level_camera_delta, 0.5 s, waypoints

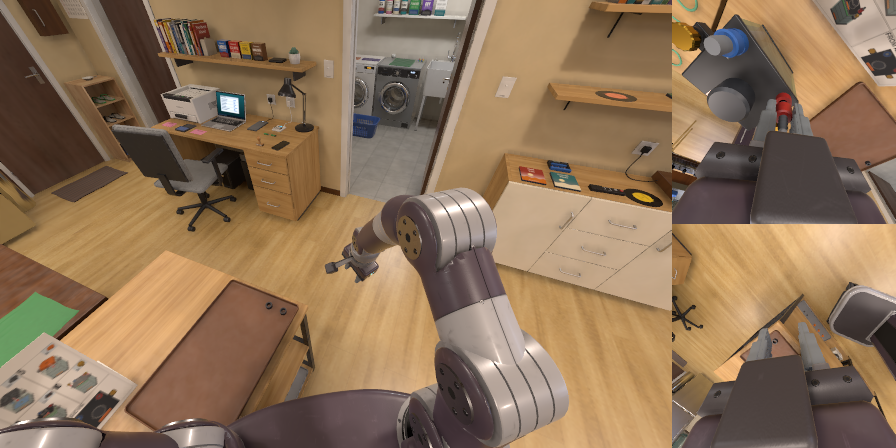R 56 629 451, -9 95 30, 58 29 -76, 40. L -592 703 -74, 2 100 0, -12 0 99, 23. Base. Camera 1687, 0 69 72, 100 0 0

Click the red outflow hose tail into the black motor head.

R500500500500500500500 L500508500500500500477 B500500500
